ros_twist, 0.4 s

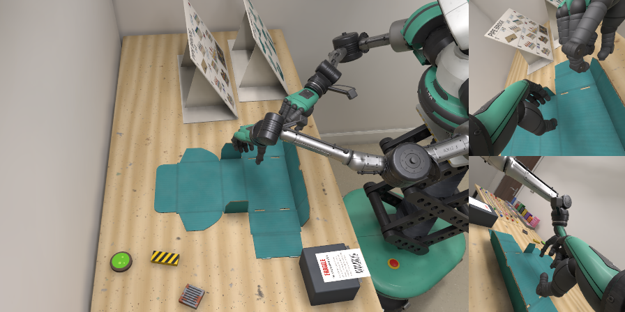R 560 37 139, 41 38 -83, 60 56 56, 25, tips 17 19 106, 16 74 108, 6 44 75, -10 40 66, -21 39 60. L 673 77 102, -1 0 -100, -31 95 0, 40, tips 15 -19 125, 21 -74 125, 4 -75 125, -12 -75 122, -28 -77 109. Base. Camera 839 916 1001, -9 -68 -73, -99 11 2

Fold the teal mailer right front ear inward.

right_twist: {linear: {x: -0.001, y: 0.000, z: 0.001}, angular: {x: 0.00, y: 0.00, z: 0.00}}
right_gripper: {position: 0.025}
right_thumb: {thumb_x: 0.000, thumb_y: 0.000, thumb_z: 0.000}
right_index: {index_x: 0.000, index_y: 0.000, index_z: 0.000}
right_middle: {middle_x: 0.000, middle_y: 0.000, middle_z: 0.000}
right_ring: {ring_x: 0.000, ring_y: 0.000, ring_z: 0.000}
right_little: {little_x: 0.000, little_y: 0.000, little_z: 0.000}
left_twist: {linear: {x: 0.000, y: 0.000, z: 0.000}, angular: {x: 0.00, y: 0.00, z: 0.00}}
left_gripper: {position: 0.041}
left_thumb: {thumb_x: 0.000, thumb_y: 0.000, thumb_z: 0.000}
left_index: {index_x: 0.000, index_y: 0.000, index_z: 0.000}
left_middle: {middle_x: 0.000, middle_y: 0.000, middle_z: 0.000}
left_ring: {ring_x: 0.000, ring_y: 0.000, ring_z: 0.000}
left_little: {little_x: 0.000, little_y: 0.000, little_z: 0.000}
cmd_vel: {linear: {x: -0.039, y: 0.139}, angular: {z: -0.201}}
